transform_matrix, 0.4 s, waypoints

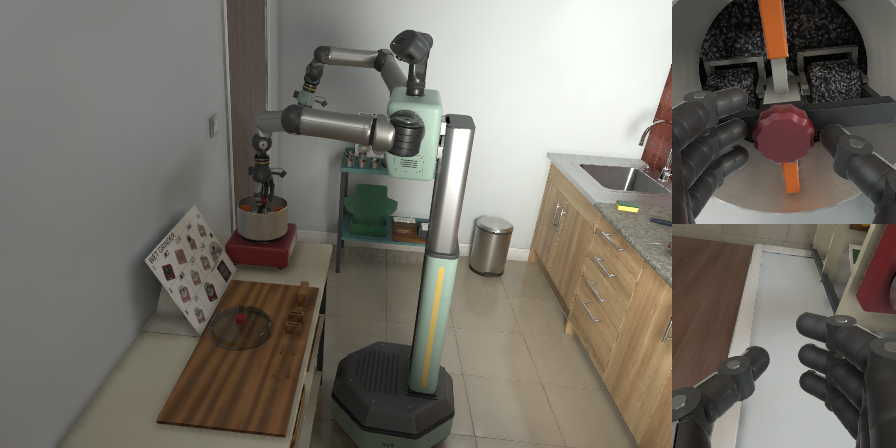R 554 -395 466, 27 9 -96, -28 96 1, 19, tips 0 -19 145, 23 17 147, 0 18 147, -23 17 146. L 604 2 246, 0 1 -100, 5 100 1, 50, tips 0 34 145, 23 -33 146, 0 -33 146, -23 -32 146. Base. Camera 55 1762 1016, 13 -90 -43, -99 -16 5
right matrix: -0.923 -0.279 0.266 0.554 -0.265 0.960 0.087 -0.395 -0.280 0.009 -0.960 0.466; gripper: 0.019; thumb: 0.000 -0.019 0.145; index: 0.023 0.017 0.147; middle: 0.000 0.018 0.147; ring: -0.023 0.017 0.146
left matrix: -0.999 0.045 0.003 0.604 0.045 0.999 0.007 0.002 -0.002 0.008 -1.000 0.246; gripper: 0.050; thumb: 0.000 0.034 0.145; index: 0.023 -0.033 0.146; middle: 0.000 -0.033 0.146; ring: -0.023 -0.032 0.146
base: 0.000 0.000 0.000

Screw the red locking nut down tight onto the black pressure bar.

right matrix: -0.923 -0.279 0.266 0.554 -0.265 0.960 0.087 -0.395 -0.280 0.010 -0.960 0.466
left matrix: -0.635 -0.772 0.000 0.604 -0.772 0.635 0.006 0.002 -0.004 0.004 -1.000 0.246; gripper: 0.047; thumb: 0.000 0.031 0.145; index: 0.023 -0.030 0.146; middle: 0.000 -0.030 0.146; ring: -0.023 -0.029 0.146
